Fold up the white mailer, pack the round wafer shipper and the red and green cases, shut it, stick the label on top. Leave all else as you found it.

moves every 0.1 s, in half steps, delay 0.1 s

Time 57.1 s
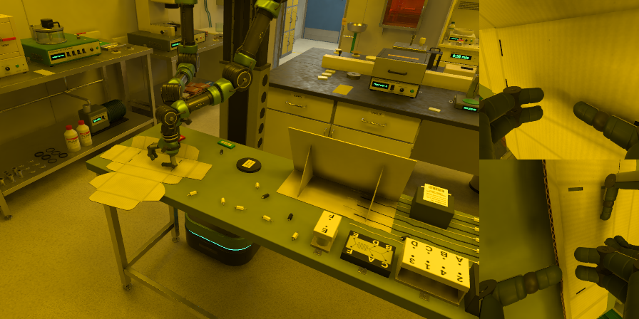C531 R425680570484587453471450418015t500493617i512525630m488525630e435614666 L417688541449584518578554467032t500524627i512475630m488475630e498605583

Rt500482512
R506504502t500481512
R514494527t500486510 Lt500523508
R516506541500500500500 L512538517t500523509
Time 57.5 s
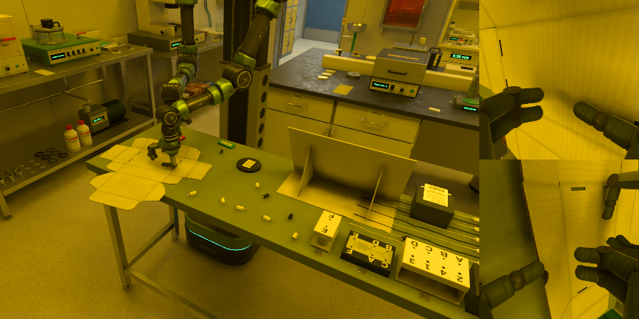C531 R426680571484587453472450418037t500471631i512525630m488525630e435614669 L417688541449584518578554467031t500524627i512475630m488475630e498605584

R508528538500496500500t500502499
R502542517t500507496
R496542499
R494528482 Lt500525509
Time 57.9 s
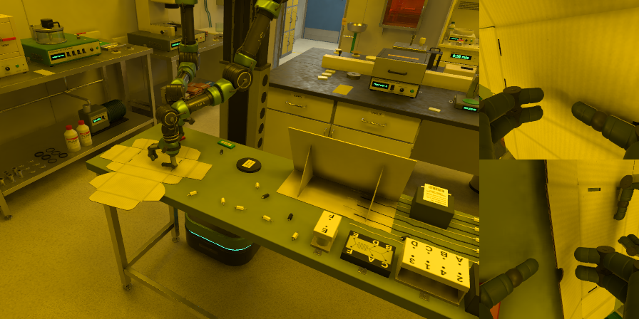C531 R428684576484587453473450418038t500470632i512525630m488525630e435613673 L417688541449584518578554468030t500522626i512475630m488475630e498605583

R490514471t500502499
R489504466 Lt500526509
R488500464
R488488470
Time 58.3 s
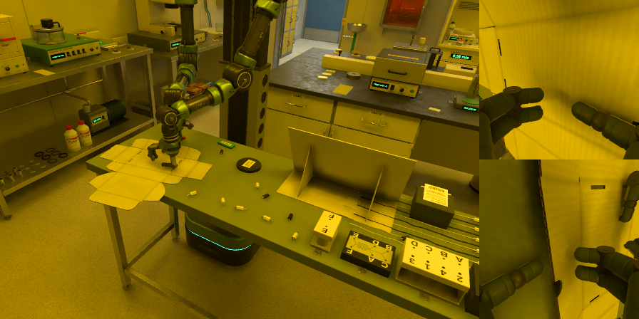C531 R426688571484587453473450418034t500474630i512525630m488525630e435614667 L417688541449584519578554468030t500522626i512475630m488475630e498605584

R490472477
R492458481
R494452482
R492454478t500501499 Lt500527509
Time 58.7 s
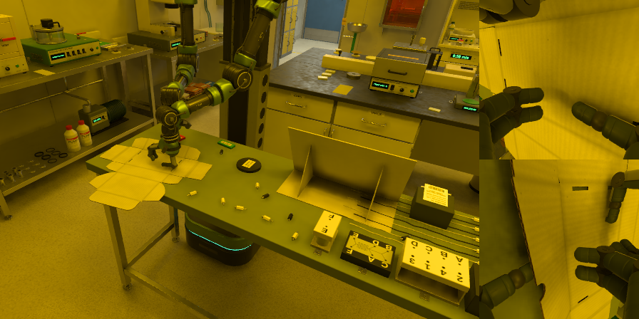C531 R424683567484587453473450418035t500473630i512525630m488525630e435614664 L417688541449584519578554468030t500522626i512475630m488475630e498605584

R492456475
R492466478t500503498
R496480486t500505498
hold
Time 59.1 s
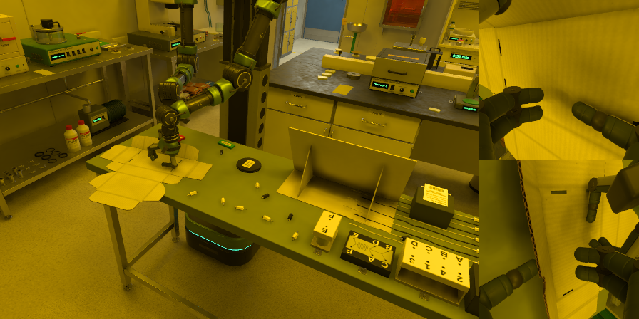C531 R423676564484587453473450418038t500470631i512525630m488525630e435614661 L417688541449584519578554468030t500522626i512475630m488475630e498605584

Rt500506497
Rt500507497
hold
Rt500506497
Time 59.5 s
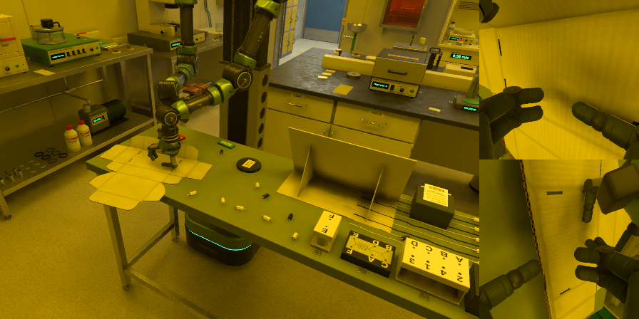C531 R423675563484587452473450418035t500472630i512525630m488525630e435614661 L417688541449584519578554468030t500522626i512475630m488475630e498605584

Lt500528508
Rt500505498
hold
R498500499500500500500t500505499
